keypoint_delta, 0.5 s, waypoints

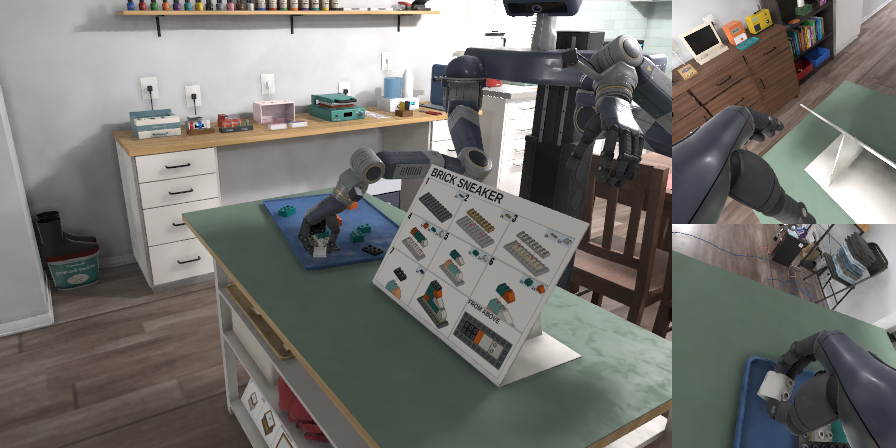R -43 529 1205, 0 100 0, -100 0 3, 25, tips 15 27 124, 24 68 125, 7 67 125, -10 40 61, -21 40 56. L 450 254 922, -37 93 -7, -8 5 100, 96, tips 15 12 123, 21 -106 124, 4 -106 125, -13 -107 122, -28 -104 102. Base. Camera 569, 0 36 93, 100 1 0

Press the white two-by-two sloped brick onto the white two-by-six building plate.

R509470578485500510517500490t504538483i497479493m499479491r500500497l500501497 L500500500501500501501500501 B500500500
